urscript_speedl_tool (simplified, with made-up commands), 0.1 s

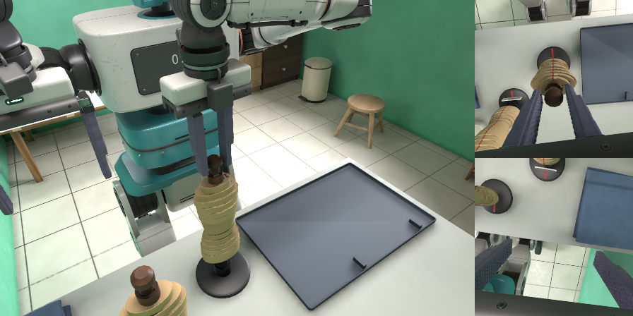R -278 316 356, 0 100 0, -84 0 -54, 128. L -48 337 435, 0 100 0, 82 0 58, 36. Base. Camera 672, -1 60 80, 100 2 0

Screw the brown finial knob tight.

right: speedl(in_tool([0.000, 0.000, 0.000, 0.00, 0.00, 0.00]), a=5)
right: rq_move(0)
left: speedl(in_tool([0.000, 0.000, 0.000, -0.01, 0.00, -2.00]), a=5)
left: rq_move(182)
set_base([0.000, 0.000, 0.00])
